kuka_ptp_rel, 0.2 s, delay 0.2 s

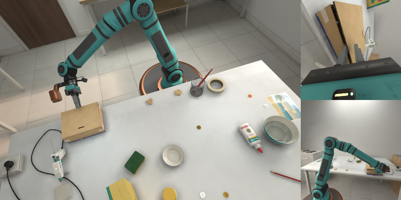R joints 73 13 108 63 72 -25, 446 -597 97, 82 21 -53, 51 13 85, 22. Base. Camera 998 -122 890, -56 -5 -82, 5 99 -10

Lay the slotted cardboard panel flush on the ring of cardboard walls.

PTP_REL {A1 -0.09, A2 -0.79, A3 -1.07, A4 -2.47, A5 -0.03, A6 2.40}
